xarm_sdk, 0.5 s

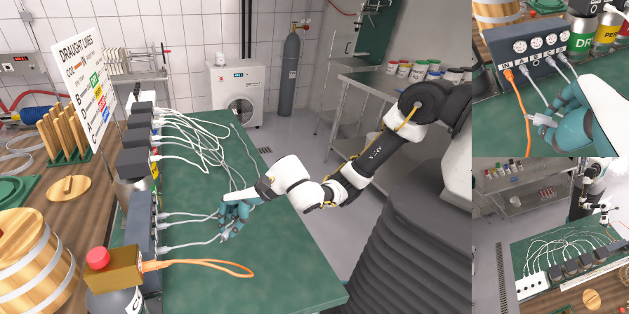R 489 -360 936, 50 19 -85, 36 -93 0, 4, tips 16 33 124, 16 59 125, 7 45 62, -10 43 56, -22 42 51. Base. Camera 710 -15 1444, -49 -67 -56, -81 59 -1
arm.set_servo_cartesian([488.9, -359.5, 936.5, -179.8, -32.1, 20.9])
arm.set_gripper_position(34)
arm.move_thumb(15.9, 33.2, 123.7)
arm.move_index(16.3, 59.2, 125.2)
arm.move_middle(6.5, 44.9, 62.4)
arm.move_ring(-9.8, 42.7, 55.6)
arm.move_little(-21.7, 41.7, 50.8)
base.move(0.0, 0.0, 0.0)

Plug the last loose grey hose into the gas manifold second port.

arm.set_servo_cartesian([514.7, -404.6, 941.3, -180.0, -31.7, -0.2])
arm.set_gripper_position(0)
arm.move_thumb(21.0, 65.6, 108.0)
arm.move_index(21.8, 27.7, 109.0)
arm.move_middle(6.5, 44.9, 62.3)
arm.move_ring(-10.0, 42.9, 55.3)
arm.move_little(-21.3, 41.7, 50.8)
base.move(0.1, 0.0, 0.0)
